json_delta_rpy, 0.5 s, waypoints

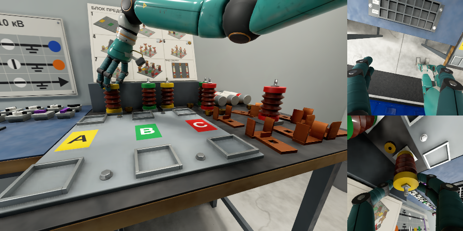R 706 -74 108, 30 34 -89, -76 65 -1, 45, tips 0 -31 145, 12 31 147, -12 31 147. L 478 405 298, 0 0 -100, 0 -100 0, 126, tips 0 75 145, 12 -74 147, -12 -74 147. Base. Camera 180 -43 144, 85 -44 -29, -46 -89 0

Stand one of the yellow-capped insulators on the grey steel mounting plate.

{"right": {"position": {"x": -17.4, "y": 6.3, "z": 29.4}, "grip": 0.22, "thumb": {"thumb_x": 0.0, "thumb_y": 32.5, "thumb_z": -13.3}, "index": {"index_x": 0.0, "index_y": -27.6, "index_z": -8.2}, "middle": {"middle_x": 0.0, "middle_y": -27.5, "middle_z": -9.1}}, "base": {"forward": 0.2, "left": -0.1, "turn_left": 0.0}}
